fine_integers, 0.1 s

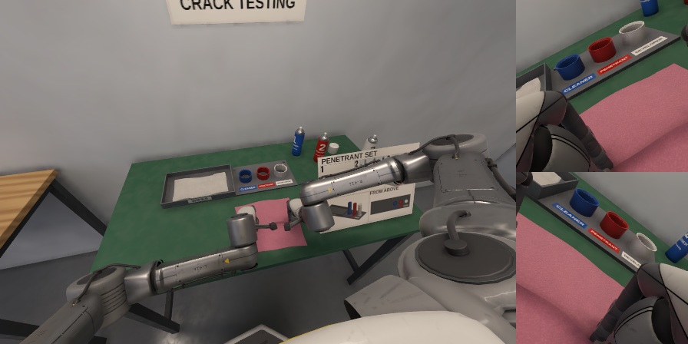R 457 -309 17, 3 0 -100, 98 -20 3, 0, tips 17 41 135, 19 55 136, 7 47 79, -11 43 70. L 488 -165 17, -3 -19 -98, -98 20 -1, 0, tips 17 -41 135, 18 -58 136, 7 -47 81, -11 -43 72. Base. Head -22 44. Camera 131 -33 684, 67 -27 -70, -37 -93 0
45694,-30912,1746,24145,19796,305,0,1680,4059,13521,1850,5504,13559,666,4660,7907,-1064,4337,7018,48770,-16492,1730,18955,-23181,1966,0,1698,-4135,13465,1759,-5756,13611,684,-4700,8059,-1098,-4346,7153,0,0,0,-3827,7679

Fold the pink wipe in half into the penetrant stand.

45736,-30919,1677,24143,19789,311,0,2179,7550,11822,2550,2019,11563,705,4658,7511,-1064,4335,6728,48788,-16495,1721,18954,-23181,1963,0,1755,-4608,13433,1821,-5271,13487,594,-4710,8031,-1100,-4346,7163,5,-2,-3,-3819,7678
